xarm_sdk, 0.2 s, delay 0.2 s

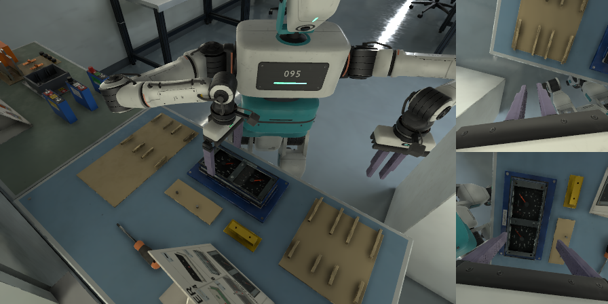R 302 -195 131, 0 1 -100, 82 -57 0, 128. L 359 261 136, 0 0 -100, -20 -98 0, 26. Base. Camera 809 -180 748, -65 -1 -76, -2 100 1
right.set_servo_cartesian([302.4, -195.4, 130.9, -180.0, -0.5, 55.1])
right.set_gripper_position(847)
left.set_servo_cartesian([358.6, 260.5, 136.0, 180.0, -0.1, -11.3])
left.set_gripper_position(171)
base.move(0.0, 0.0, 0.0)

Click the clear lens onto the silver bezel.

right.set_servo_cartesian([316.5, -278.3, 153.6, -180.0, -0.2, 55.1])
left.set_servo_cartesian([358.6, 260.4, 136.1, 180.0, -0.1, -11.3])
